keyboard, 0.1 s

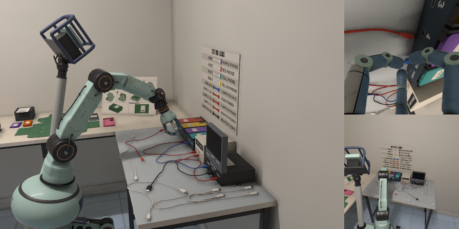R 11 650 1685, 43 90 -8, 88 -44 -18, 16, tips 0 -5 132, 19 11 133, -18 11 133. Base. Camera 710, -1 30 95, 100 2 0

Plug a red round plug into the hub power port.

> z5 thumb 0 5 -7
